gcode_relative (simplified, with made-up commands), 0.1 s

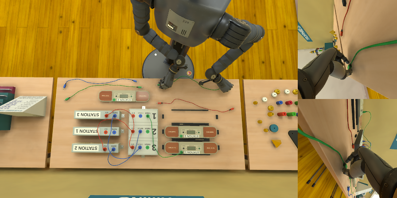R 290 37 13, 42 -56 -72, 80 60 0, 9, tips 15 29 124, 15 64 125, 6 43 74, -9 40 66, -22 39 59. L 59 443 13, -58 40 -71, -56 -83 -1, 9, tips 14 -30 124, 15 -65 126, 6 -43 74, -10 -40 66, -22 -39 59. Base. Camera 588 113 1261, -13 -8 -99, -51 86 0

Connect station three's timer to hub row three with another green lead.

T1 G91 G1 X0.0 Y0.0 Z0.0 A0.0 B0.0 C0.0 S2.6
T2 G91 G1 X0.0 Y0.0 Z0.0 A0.0 B0.0 C0.0 S2.2
T2 M100 (index) 0.0 1.2 -0.4
